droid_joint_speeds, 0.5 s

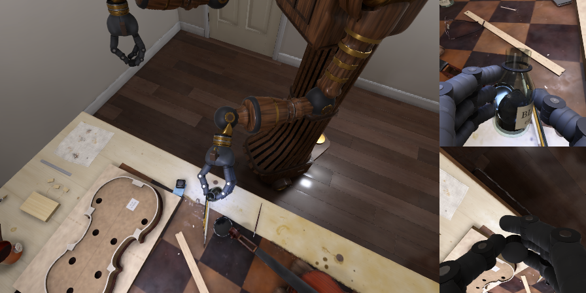R joints 58 -14 55 2 -106 -170, 723 -49 306, 9 19 -98, -99 -3 -10, 15, tips 0 -16 145, 23 -3 142, 0 17 146, -23 16 146. L joints 6 5 95 -48 -74 144, 570 445 145, 39 76 -51, 82 -55 -19, 34, tips 0 28 145, 23 -19 146, 0 -24 146, -23 -24 146. Torso joints 933. Camera 632 699 847, -15 -50 -85, -96 30 0

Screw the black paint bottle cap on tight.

[0.00, 0.00, 0.01, 0.00, 0.00, 0.00, 1.00, 0.000, 0.000, 0.000, 0.000, 0.000, 0.000, 0.000, 0.000, 0.000, 0.000, 0.000, 0.000, -0.13, -0.02, 0.35, 0.57, 0.41, -0.80, 0.84, 0.000, 0.000, 0.000, 0.000, 0.000, 0.000, 0.000, 0.000, 0.000, 0.000, 0.000, 0.000, 0.000]
